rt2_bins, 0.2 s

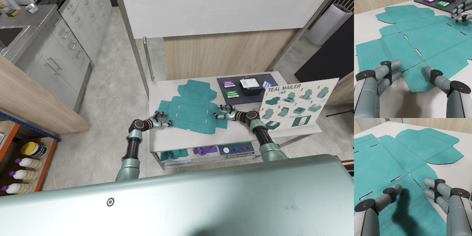R 554 -334 23, 66 50 -56, 59 -81 -3, 40, tips 0 -29 145, 12 28 146, -12 29 146. L 537 4 24, 49 -68 -55, -80 -60 3, 40, tips 0 29 146, 12 -28 146, -12 -28 146. Base. Head -7 60. Camera 118 -9 754, 49 -6 -87, -12 -99 0

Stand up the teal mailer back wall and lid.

0 121 133 128 128 127 144 174 128 128 128 128 128 128 128 127 128 118 131 127 128 128 128 173 128 128 128 128 128 128 128 128 128 128 128 128 128 128
